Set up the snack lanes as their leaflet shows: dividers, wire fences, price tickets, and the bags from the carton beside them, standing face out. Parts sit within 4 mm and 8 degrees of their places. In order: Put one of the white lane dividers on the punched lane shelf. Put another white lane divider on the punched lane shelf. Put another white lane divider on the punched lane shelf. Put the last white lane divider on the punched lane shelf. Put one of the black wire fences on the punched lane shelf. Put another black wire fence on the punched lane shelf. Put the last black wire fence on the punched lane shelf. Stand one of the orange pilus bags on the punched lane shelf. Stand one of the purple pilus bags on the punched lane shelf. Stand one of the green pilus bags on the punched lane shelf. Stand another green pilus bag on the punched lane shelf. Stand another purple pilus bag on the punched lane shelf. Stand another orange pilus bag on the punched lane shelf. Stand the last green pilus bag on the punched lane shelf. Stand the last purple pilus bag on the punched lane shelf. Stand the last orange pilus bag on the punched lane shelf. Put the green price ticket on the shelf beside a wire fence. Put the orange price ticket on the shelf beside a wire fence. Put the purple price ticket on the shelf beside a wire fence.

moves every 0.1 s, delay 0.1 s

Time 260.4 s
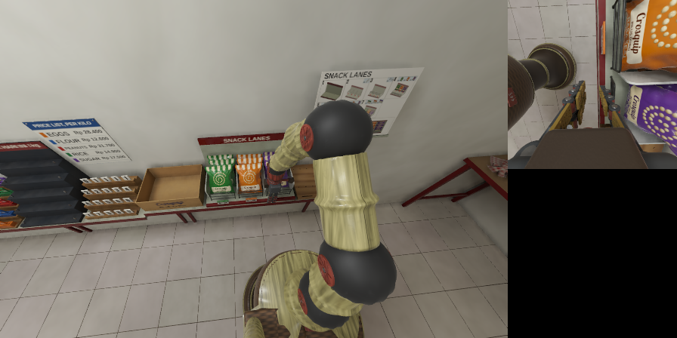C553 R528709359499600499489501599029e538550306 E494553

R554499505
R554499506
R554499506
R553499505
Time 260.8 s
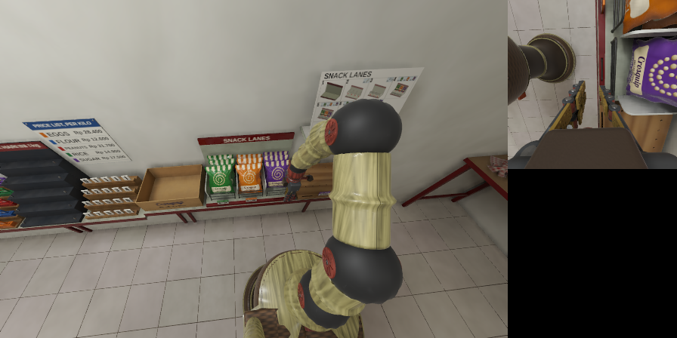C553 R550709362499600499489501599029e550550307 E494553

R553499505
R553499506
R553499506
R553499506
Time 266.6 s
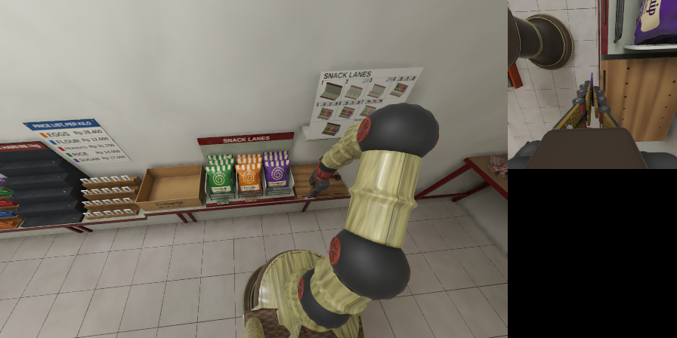C553 R579709363502600500489500599003e564552308 E494553

R447500494
R448500494
R449501496
R452502499
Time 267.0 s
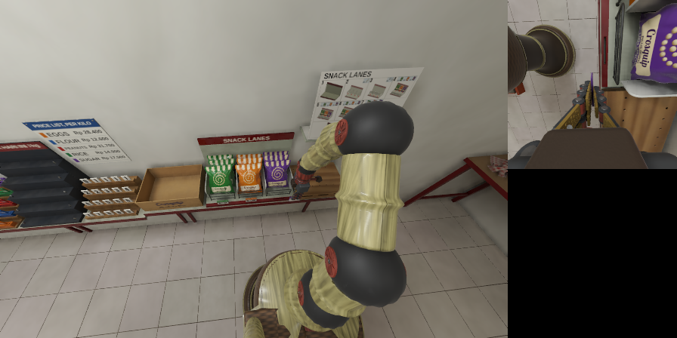C553 R556710360502600500489500599003e553551306 E494553

R460505505
R468508511
R476509514500499502500
R483509513
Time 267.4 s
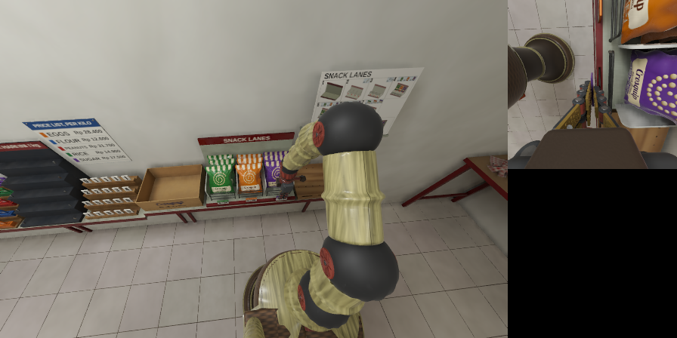C553 R540713363502600499489501599003e544553309 E494553

R491504508
R498500502
hold
hold
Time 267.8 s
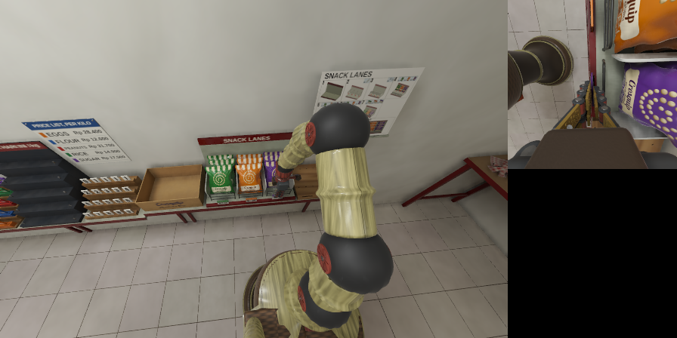C553 R537715366500600500489500599003e542555312 E494553

hold
hold
R501499500
R502499500
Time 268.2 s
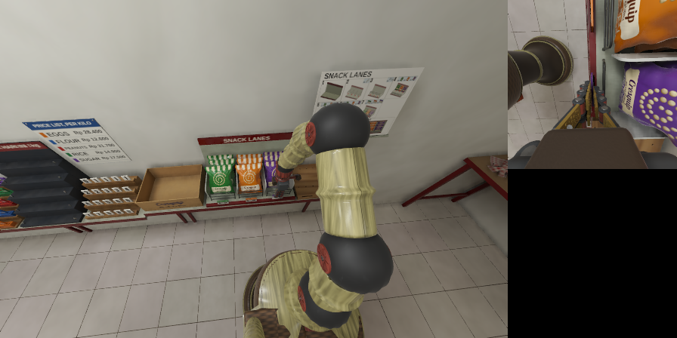C553 R536715366500600500489500599003e542555313 E494553

R502499500
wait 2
R501499499
R503499500
R505500500500501500500
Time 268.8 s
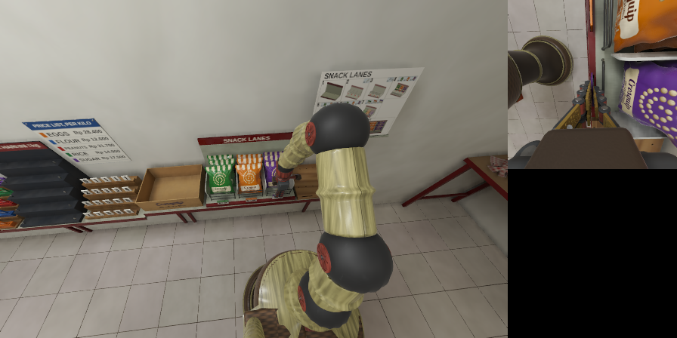C553 R537715366500600500489500599003e542556313 E494553

R506501500
R506501500
R505501501500500501500
R503503500
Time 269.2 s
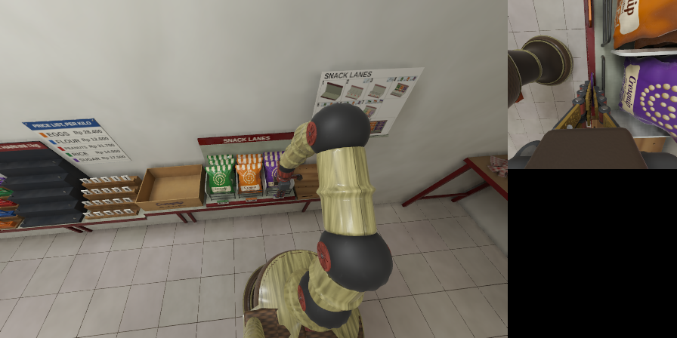C553 R539716367500600500489500599003e543556314 E494553

R502504499
R501504499
R501503499
R501504499
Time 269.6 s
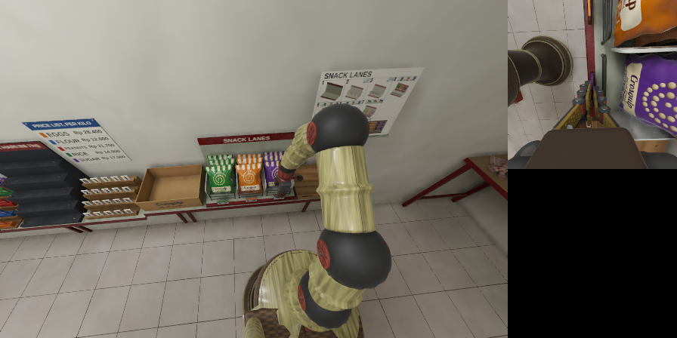C553 R539718367500600499489501599003e543558315 E494553

R501504500
R501504499
R501504499
R500503499
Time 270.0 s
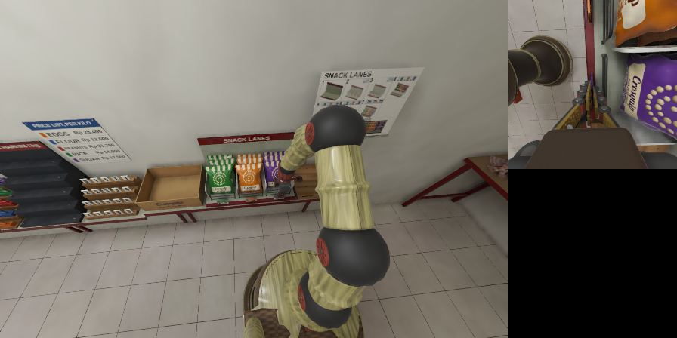C553 R539720367500600499489501599003e543559317 E494553

hold
R501498499500500500510
R501498499500500500507
hold
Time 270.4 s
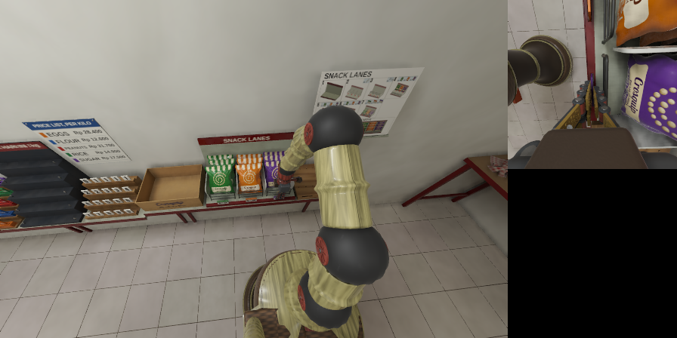C553 R539722367500600499489501599003e543560318 E494553

hold
hold
hold
hold
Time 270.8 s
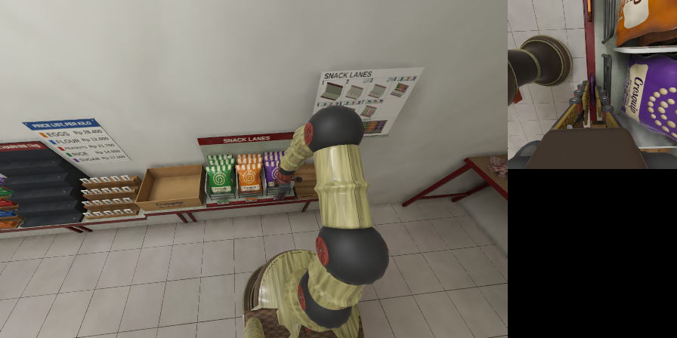C553 R539721367500600499489501599013e543560318 E494553

hold
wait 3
R501498498
hold
hold
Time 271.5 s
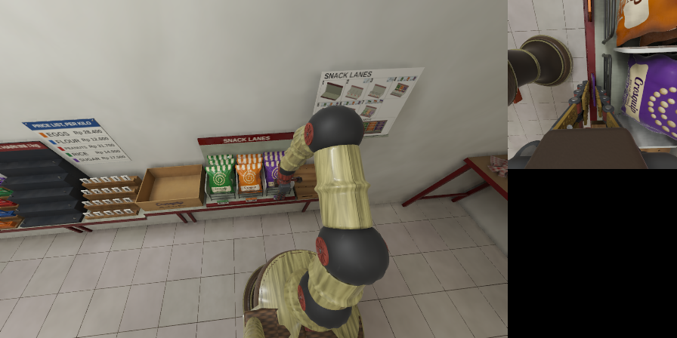C553 R539721367500600499489501599013e543560318 E494553

hold
R501487498
R503475496500500500513
R512470488
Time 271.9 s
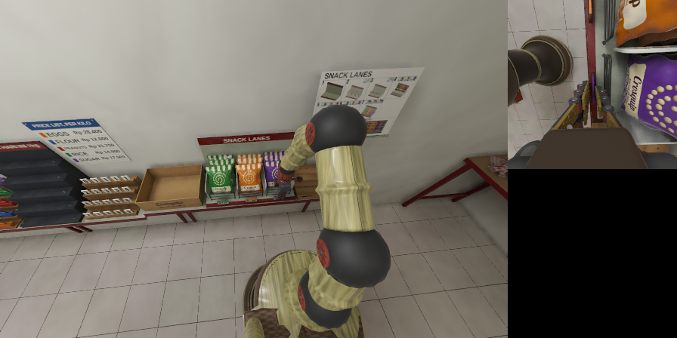C553 R539718366500600500489500599013e543558316 E494553

R522472479500500500540
R532473476
R538474477499501500540
R540474479499501500540
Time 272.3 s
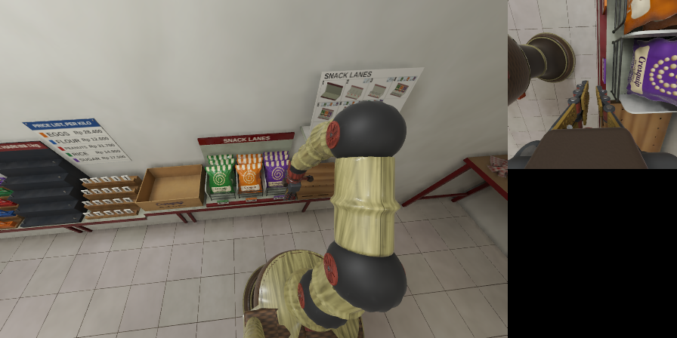C553 R550706359500600500490500599018e548549304 E494553

R540474481499500500540
R540474482499500499540
R539475482499500499540e511487479
R533478485500500499540
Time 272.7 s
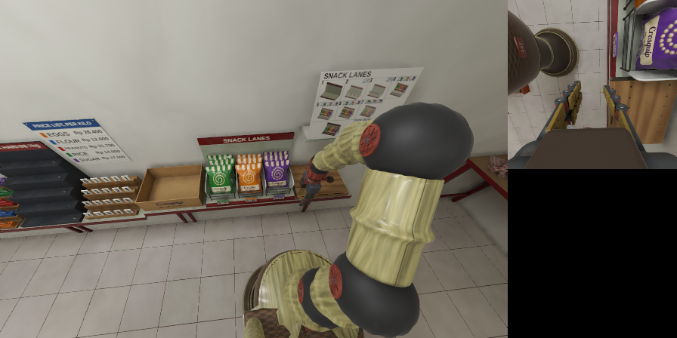C553 R566695351499600500490500600052e555542291 E494553

R525483488500500499540
R514491493499500499540
R504497498499500499540
R500499500499500499540
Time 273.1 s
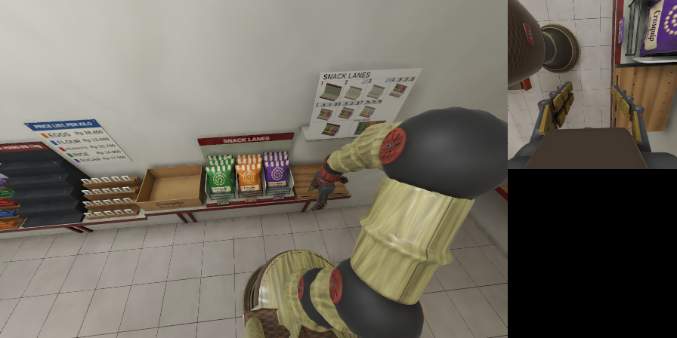C553 R575690347499600500490500600088e557539285 E494553

R500499499500500499540
hold
R500499498500500500500
hold
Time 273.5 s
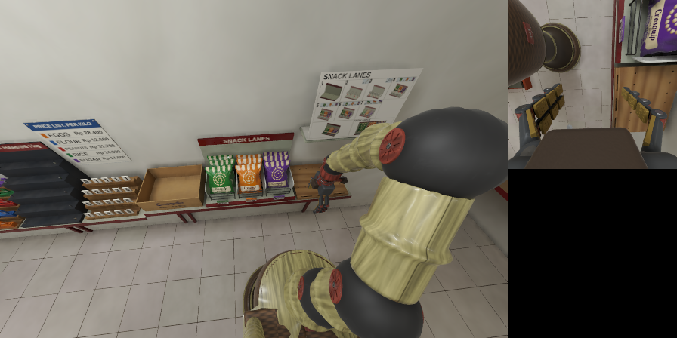C553 R575691347500600500490500600118e558539284 E494553

hold
hold
hold
hold
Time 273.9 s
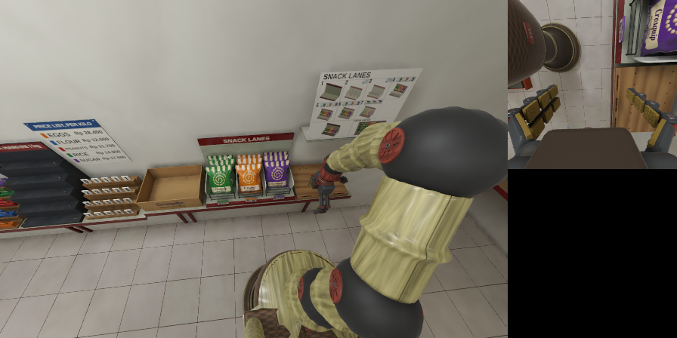C553 R575691347500600499490501599132e558539285 E494553

hold
R500498499
hold
hold
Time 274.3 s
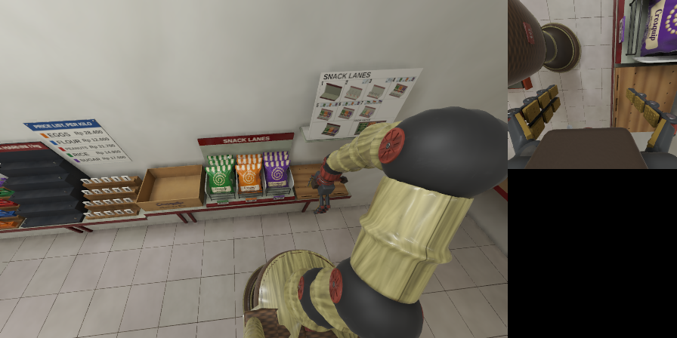C553 R575690347500600499490501599132e558539285 E494553

hold
hold
hold
hold
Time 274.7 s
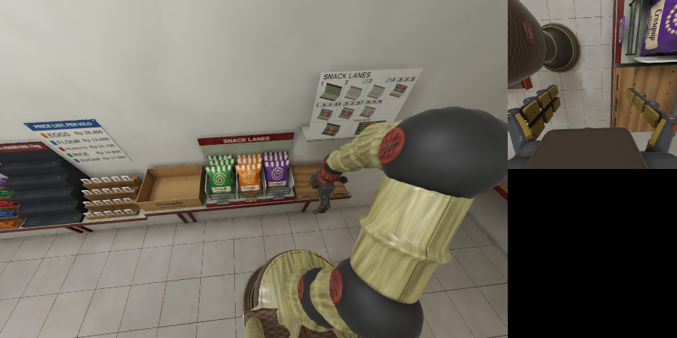C553 R575690347500600499490501599132e558539285 E494553

done
